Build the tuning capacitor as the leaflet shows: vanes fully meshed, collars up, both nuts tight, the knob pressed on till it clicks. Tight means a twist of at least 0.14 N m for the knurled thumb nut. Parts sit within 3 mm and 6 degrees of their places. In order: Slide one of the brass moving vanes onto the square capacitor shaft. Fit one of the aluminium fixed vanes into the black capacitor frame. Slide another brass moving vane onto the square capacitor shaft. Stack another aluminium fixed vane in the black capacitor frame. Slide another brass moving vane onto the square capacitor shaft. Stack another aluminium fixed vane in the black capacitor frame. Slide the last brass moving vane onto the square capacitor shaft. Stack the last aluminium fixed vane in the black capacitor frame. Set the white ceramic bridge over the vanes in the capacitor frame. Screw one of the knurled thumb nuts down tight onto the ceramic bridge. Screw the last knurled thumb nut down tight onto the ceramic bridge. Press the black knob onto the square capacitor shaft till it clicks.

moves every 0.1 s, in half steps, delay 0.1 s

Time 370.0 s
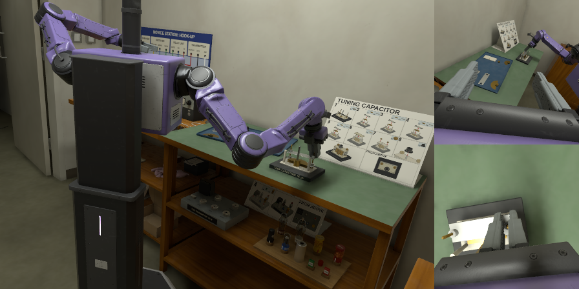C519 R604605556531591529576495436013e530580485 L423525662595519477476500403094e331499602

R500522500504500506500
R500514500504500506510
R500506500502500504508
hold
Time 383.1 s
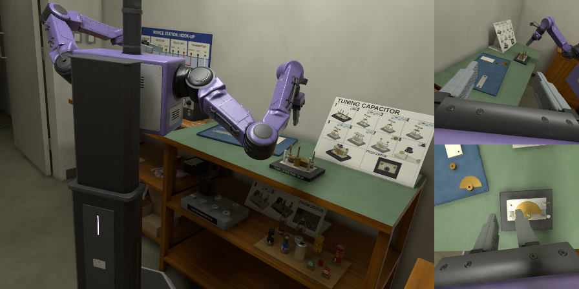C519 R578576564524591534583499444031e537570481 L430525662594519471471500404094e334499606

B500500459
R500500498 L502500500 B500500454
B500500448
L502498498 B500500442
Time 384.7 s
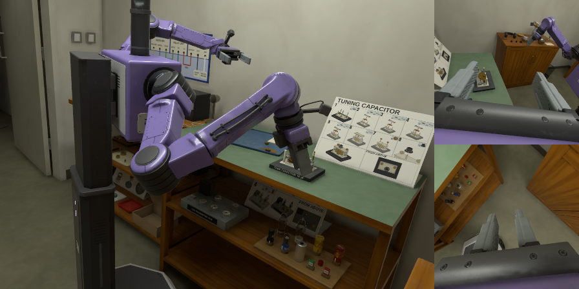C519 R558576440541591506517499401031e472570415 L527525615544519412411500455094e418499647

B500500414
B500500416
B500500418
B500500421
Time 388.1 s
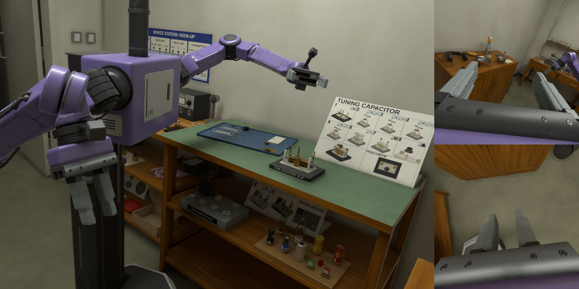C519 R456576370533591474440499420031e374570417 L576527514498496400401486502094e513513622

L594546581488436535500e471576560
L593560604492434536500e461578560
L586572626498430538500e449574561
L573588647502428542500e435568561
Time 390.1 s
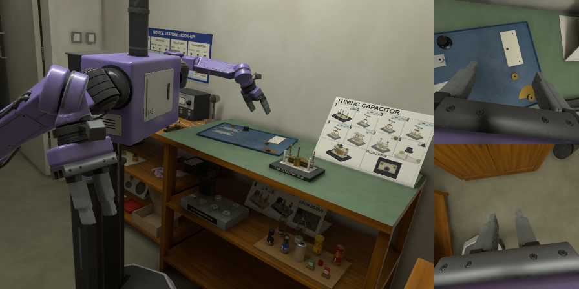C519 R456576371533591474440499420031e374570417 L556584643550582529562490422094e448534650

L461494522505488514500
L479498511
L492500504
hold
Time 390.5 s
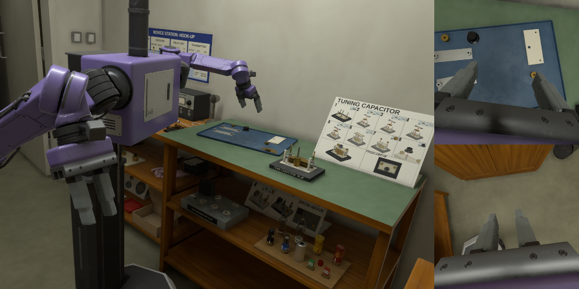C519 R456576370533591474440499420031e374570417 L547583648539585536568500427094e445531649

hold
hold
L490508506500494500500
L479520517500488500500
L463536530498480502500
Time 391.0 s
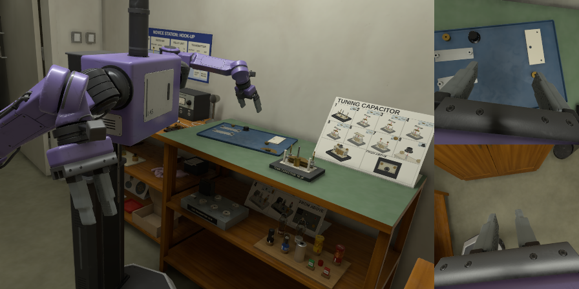C519 R456576370533591474440499420031e374570417 L547583649538585537569500428094e444531649

L452548538498474502460
L440560549498468502460
L434570551498464502460e472498491
L440574547498468502466e480498493
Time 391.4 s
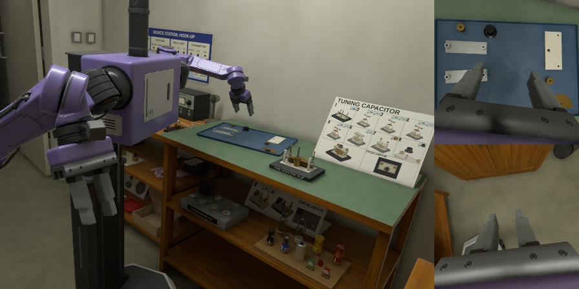C519 R456576371533591474440499420031e374570417 L538592655531586541580500439061e440531648

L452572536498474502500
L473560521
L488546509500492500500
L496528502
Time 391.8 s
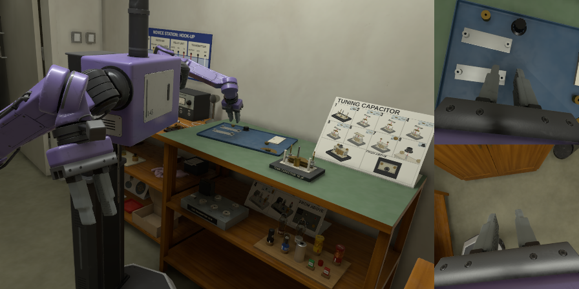C519 R456576371533591474440499420031e374570416 L529605663523586545589500454027e437532647

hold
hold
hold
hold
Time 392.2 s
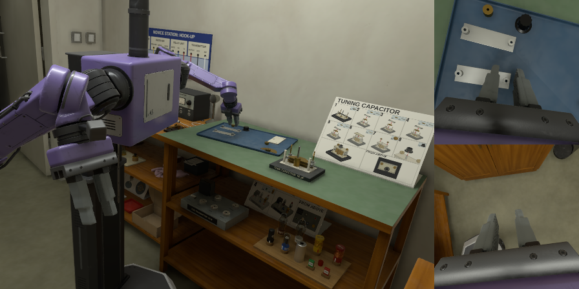C519 R456576371533591474440499420031e374570416 L529609663523586545589500455027e438533648

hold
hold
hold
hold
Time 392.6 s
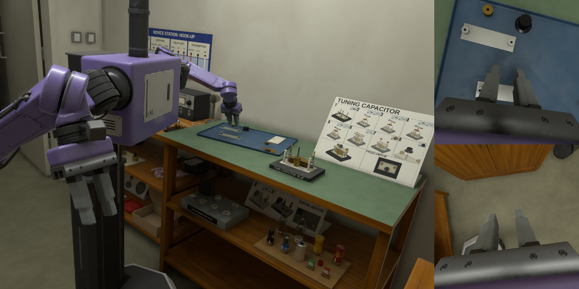C519 R456576371533591474440499420031e374570416 L529608663523586545589500455027e438533648

hold
L507496478500502500500
L514490451
L524484417500504500500
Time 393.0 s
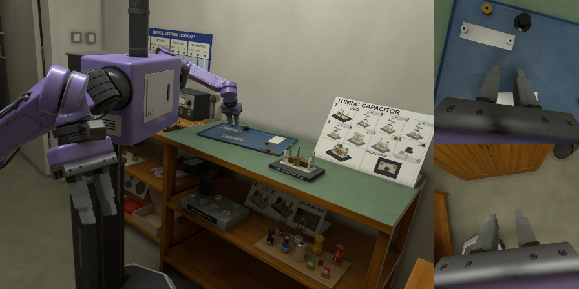C519 R456576371533591474440499420031e374570416 L529608661523586545589500455027e438533648

L529482394500506500500
L532482380500506500500e567498515
L534484378498506502492
L534488376498506502500
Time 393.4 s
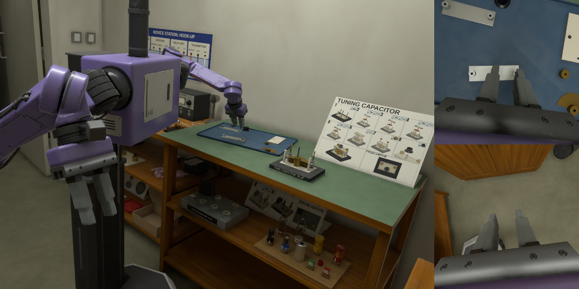C519 R456576370533591474440499420031e374570416 L535605641525586544588500452026e446533650

L534492376500506500500
L532502380500506500500
L529514392500506500500
L520528427
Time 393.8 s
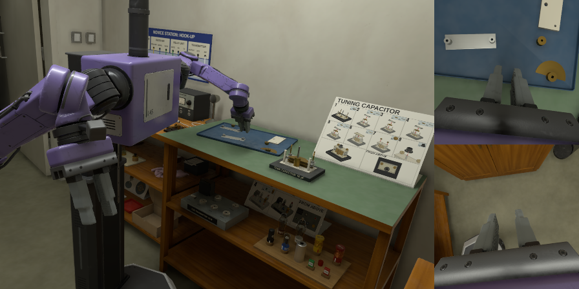C519 R456576371533591474440499420031e374570417 L541604619526586543586500449019e465535651

L510536461
L503528488
hold
hold
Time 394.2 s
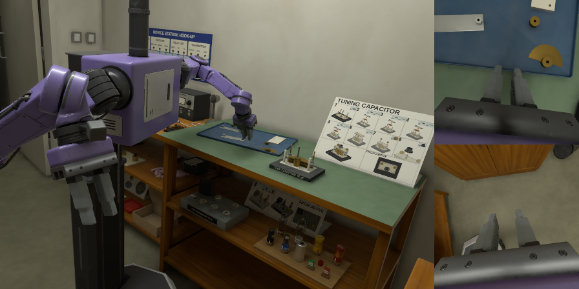C519 R456576371533591474440499420031e374570417 L543609611526586543585500448019e477539650

hold
L499494518500498500500
L498488540500492500500
L497482570500486500500
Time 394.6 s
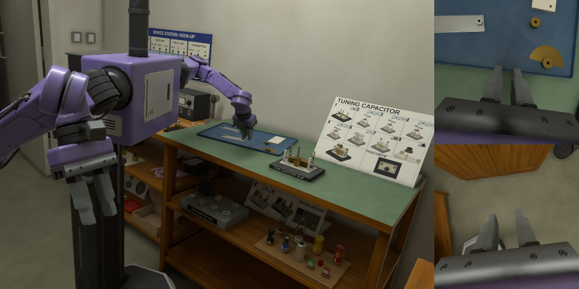C519 R456576370533591474440499420031e374570417 L543609613526586543586500448019e476539650

L496476590498482500508e442480505
L495474606500480500500e436478505
L496476612500478500500e440482503
L497490604500478500500e452490502
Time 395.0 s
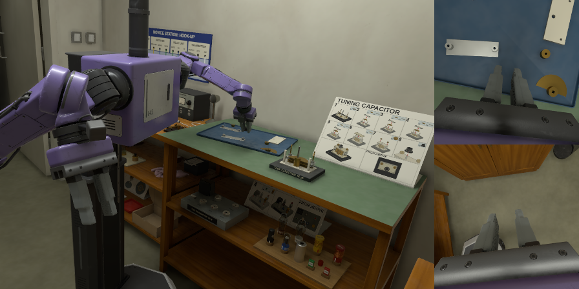C519 R456576371533591474440499420031e374570417 L542604630521587545591500458019e466536651

L496506590500482500500e470496499
L497522558500488500500
L499530528
L500524506
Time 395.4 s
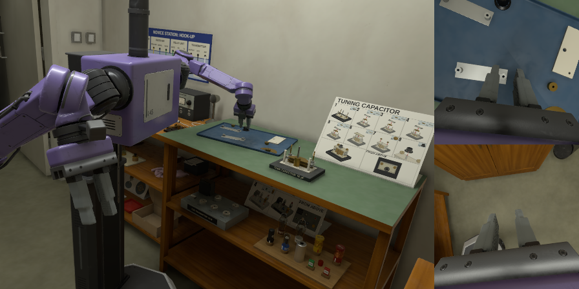C519 R456576371533591474440499420031e374570417 L541606645516587547595500468027e459534651

hold
hold
hold
L498518500
L500536502502498500500
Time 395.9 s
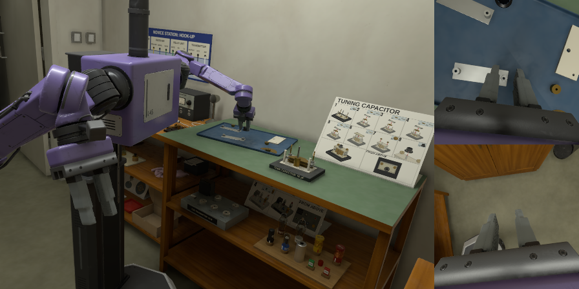C519 R456576370533591474440499420031e374570417 L542608645516587547595500468027e460535651

L500550502
L500550500
L498540500
L500524500
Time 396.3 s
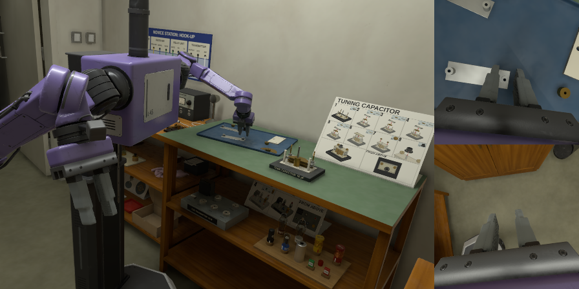C519 R456576371533591474440499420031e374570417 L542616645515586548595500469027e463536652

L500512498
hold
hold
L500500500500500500473
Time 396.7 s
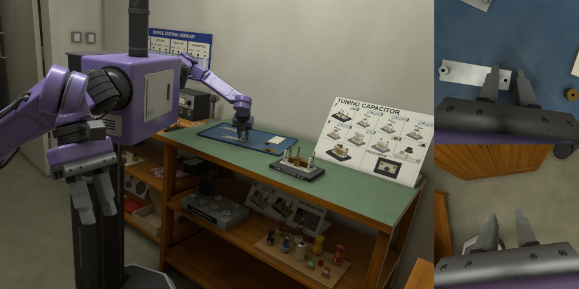C519 R456576370533591474440499420031e374570417 L541620645515586548595500469027e464537652

hold
hold
hold
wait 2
L500476500
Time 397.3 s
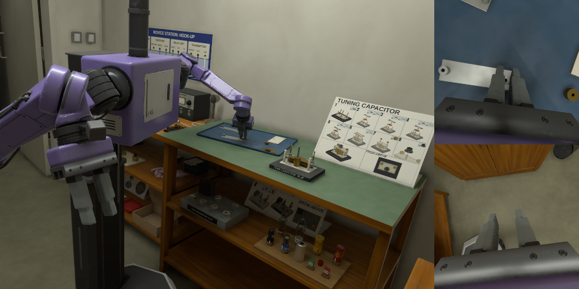C519 R456576371533591474440499420031e374570417 L542620645515586548595500469013e464537652

L502450498
L513422481500502498500
L526410463500504498500e506490500
L545414438500508498500
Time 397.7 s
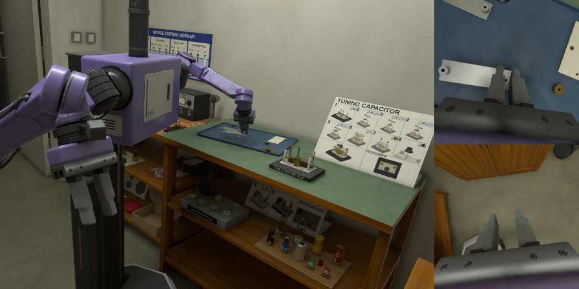C519 R456576371533591474440499420031e374570417 L543610643516586548595499469013e462536652

L558428419500510500500
L567442407500512500500
L569448404500512498500
L571452402500512498500
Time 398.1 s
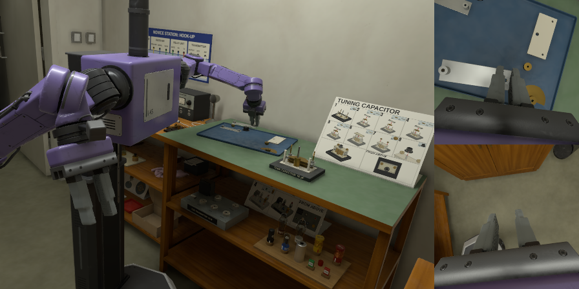C519 R456576371533591474440499420031e374570417 L553596628520586546593499462013e472537651

L571456400500512498500
L571460398498514498500
L573466398498514498500
L573470398500514496500
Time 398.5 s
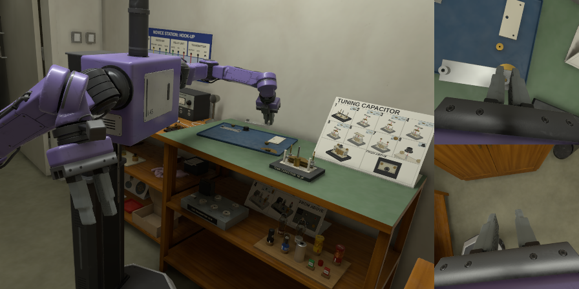C519 R456576371533591474440499420031e374570417 L566588610524586544589498455013e491541645

L573474396500512496500
L573478394500512496500e589512430
L575482394498514498500e584514422
L575488394498514498500
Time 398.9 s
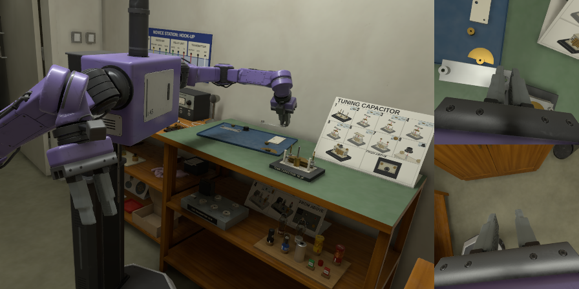C519 R456576371533591474440499420031e374570417 L580583590529586542586496448013e509543633

L575494394498514496500
L575500394498514496500
L573506396498514496500
L567522405500512496500
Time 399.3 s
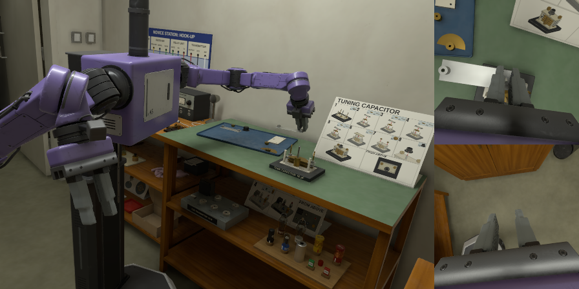C519 R456576371533591474440499420031e374570417 L594583570533586538581495441013e522544617

L560538417500512496500
L539548446
L521546475
L506532496
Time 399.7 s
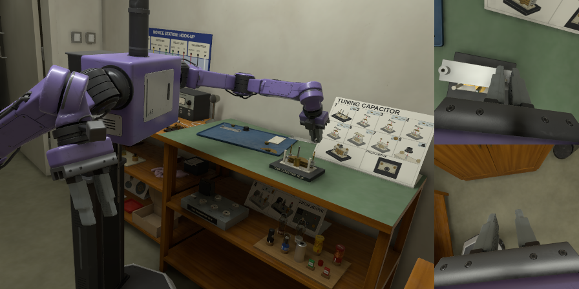C519 R456576370533591474440499420031e374570417 L604589556536586536577494436013e529547601

hold
hold
hold
hold
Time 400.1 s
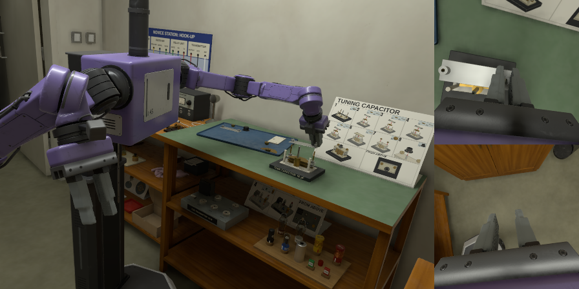C519 R456576371533591474440499420031e374570417 L604592556537586536577493436013e529549600

hold
L500502502498502502500
L500506502
L498510500
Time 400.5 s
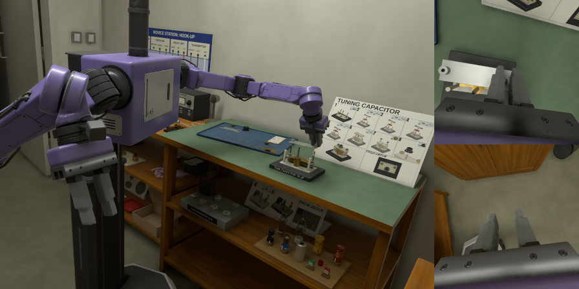C519 R456576370533591474440499420031e374570417 L604592556537586535576494436013e529549600

L498512500
L500512500
L500512500
L500514500
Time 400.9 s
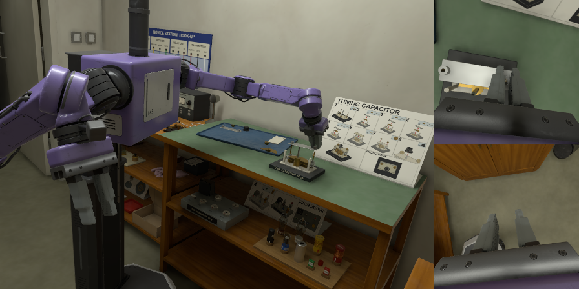C519 R456576370533591474440499420031e374570417 L604595556536586535576494436013e529551601

L500514500
L500514500
L500512500
L498512500
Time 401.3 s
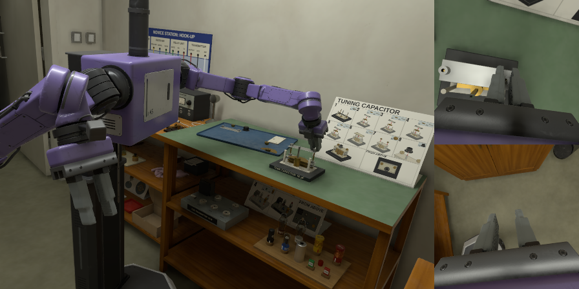C519 R456576370533591474440499420031e374570417 L604597556536586535576494436013e529552601

L498512502
L498512502
L498514502
L498514502
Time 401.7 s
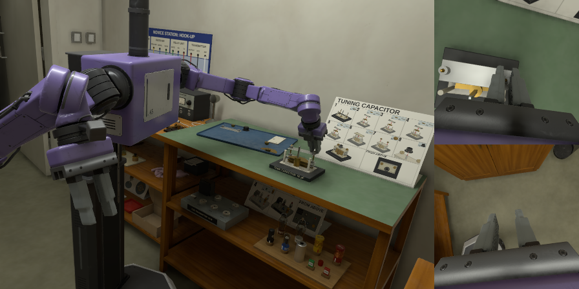C519 R456576370533591474440499420031e374570417 L604599556537586535576493436013e529553601

L498514502
L498512500
L500508500
L500506500
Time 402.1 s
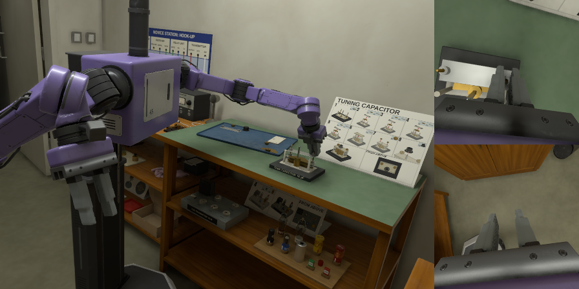C519 R456576370533591474440499420031e374570417 L604602556537586535576493436013e529554601

hold
hold
hold
L500510500502500502500
L500522500506500504500
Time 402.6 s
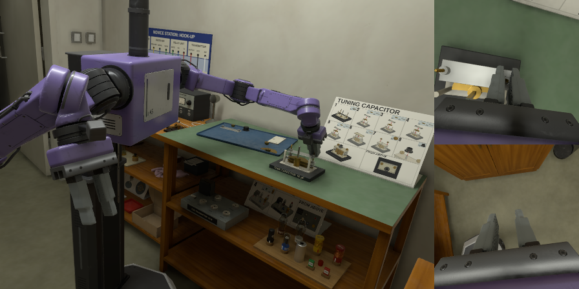C519 R456576370533591474440499420031e374570417 L604603556537586535576494436013e529554600

L500524500508500508500
L500518500506500508510
L500508500504500506508
hold
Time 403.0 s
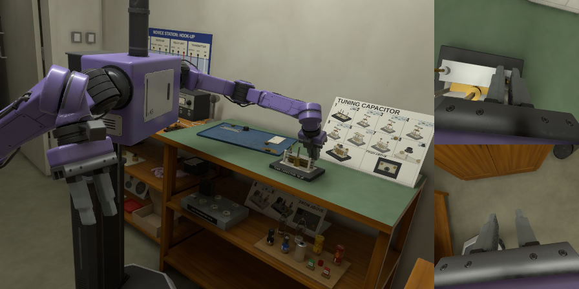C519 R456576370533591474440499420031e374570417 L604606556533586538577499436022e529555597

L500498500500500500500
hold
hold
hold
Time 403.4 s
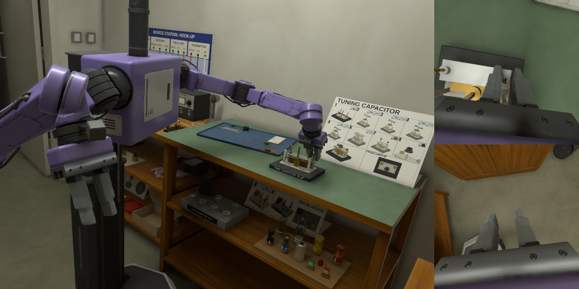C519 R456576370533591474440499420031e374570417 L604606556532586539576500436021e530555597

L500480500
L498454500
L492422502e503468512
L478410505500502500500
L446426511500506500500
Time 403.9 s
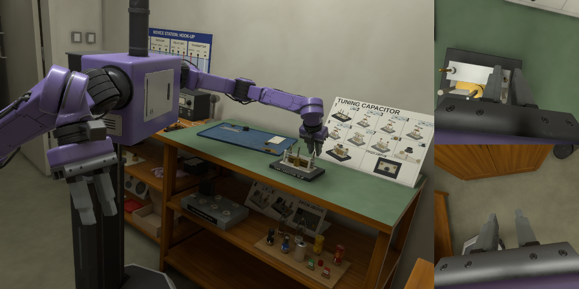C519 R456576370533591474440499420031e374570417 L604599556533586539576500436021e530551598

L413458520502510500500
L391490529502512500500
L386506540502514500500
L392516551502516500500
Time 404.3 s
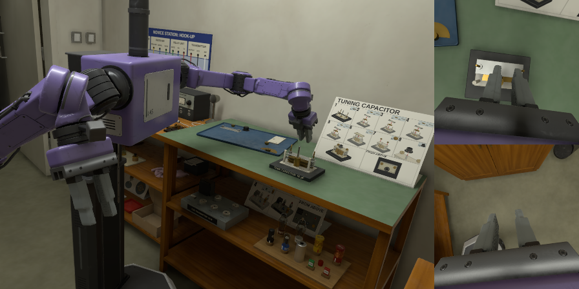C519 R456576370533591474440499420031e374570417 L590589559536586537573500431021e526547610

L401520565502516500500
L416524580502516500500
L433526595502518500516
L455530606502518500500
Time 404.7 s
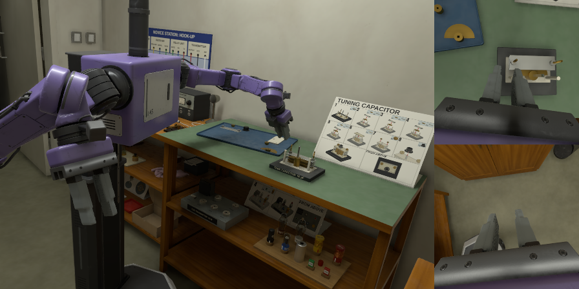C519 R456576370533591474440499420031e374570417 L572592570541585534565499424021e514546628

L474530613502516500500
L492528617502514500500
L506528614502514500500
L515534605500512500500
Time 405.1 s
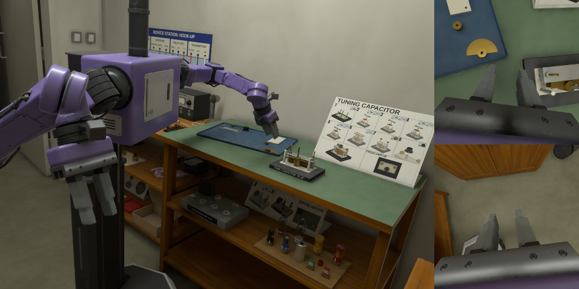C519 R456576371533591474440499420031e374570417 L566597591545584530556500417037e494543643

L517542593500512500500
L513544563
L506540534
L502526510
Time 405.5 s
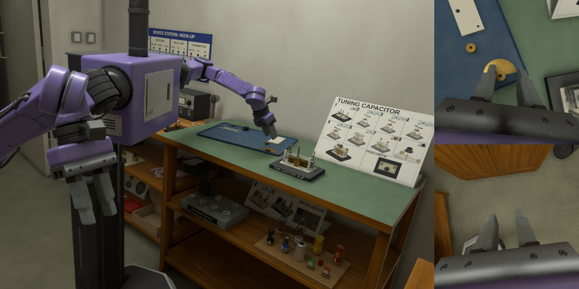C519 R456576371533591474440499420031e374570417 L569605608547584527550500413037e483540648

L500512502
hold
hold
hold
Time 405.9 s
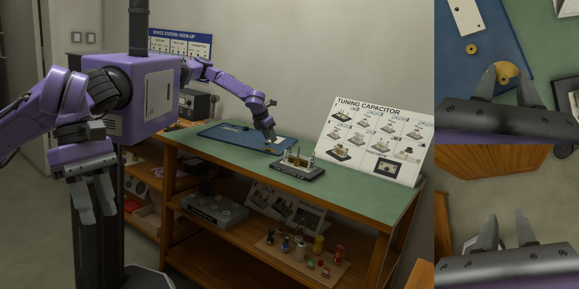C519 R456576370533591474440499420031e374570417 L569608610547584527550500413037e482540648

L500516500
L500536500
L500550500
L500552500
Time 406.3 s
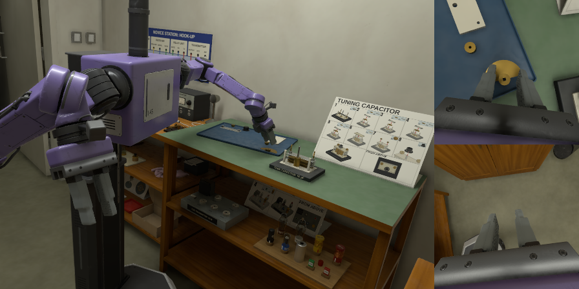C519 R456576370533591474440499420031e374570417 L569612610547584527550500413037e483540648

L500540500
L500526500
hold
L500504500
